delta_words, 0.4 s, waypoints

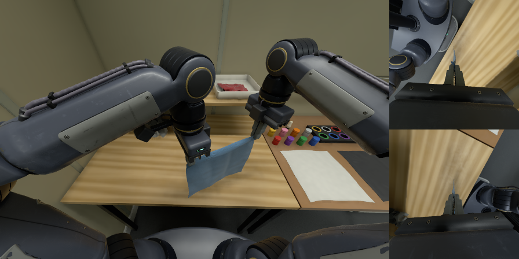R 199 295 302, 0 100 0, 42 0 -91, 2. L -12 295 204, 0 100 0, -42 0 91, 2. Base. Head 0 42. Camera 550, 0 67 74, 100 0 0

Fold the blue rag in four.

R right 0 tipaway 0 open 2 L right 0 open 2 B500500500 E500500
